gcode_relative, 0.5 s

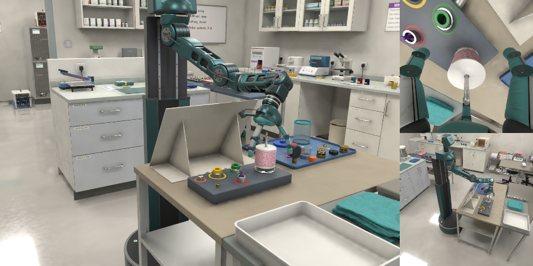R 620 189 123, 0 0 -100, -43 91 0, 148, tips 0 -84 152, 73 42 152, -73 42 152. Base. Camera 1700 -431 508, -91 31 -26, 32 95 1

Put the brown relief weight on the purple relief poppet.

G91 G1 X0.2 Y0.2 Z25.9
